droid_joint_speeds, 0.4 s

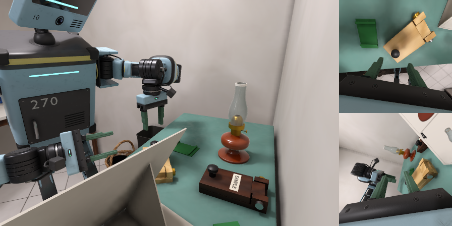R joints 70 38 -66 105 136 -15 164, 504 18 1018, 28 96 2, 47 -12 -87, 44. L joints 102 49 -74 114 88 -100 -116, 447 226 1000, 0 0 -100, 1 -100 0, 65. Torso joints 449. Base. Camera 983 -201 1283, -68 65 -33, 70 72 -1

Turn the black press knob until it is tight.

[0.00, 0.00, 0.00, 0.00, 0.00, 0.00, 0.00, 0.60, 0.00, 0.00, 0.00, 0.00, 0.01, -0.01, 0.00, 0.41, 0.000, 0.000, 0.000, 0.000]
